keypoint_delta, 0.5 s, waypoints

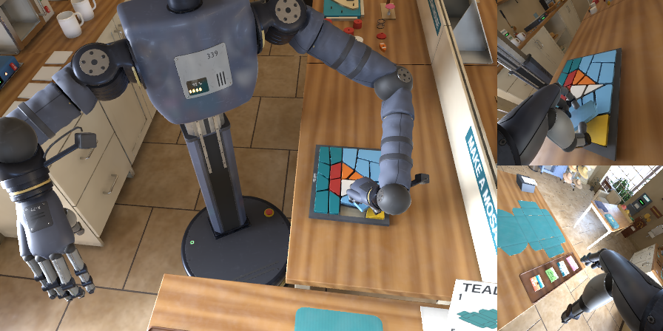R -337 573 298, 0 100 0, 37 0 -93, 96, tips 15 -12 123, 21 106 124, 4 106 125, -13 107 122, -28 104 102. L 252 943 626, 11 99 9, 43 4 -90, 16, tips 17 -25 107, 17 -67 108, 6 -45 62, -10 -43 56, -22 -42 51. Base. Camera 978, -7 76 64, 100 9 0

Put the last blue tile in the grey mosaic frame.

R500500500 L458507485485499520526496495t500495498i501508497m500500500r500500500l500500500 B500500500
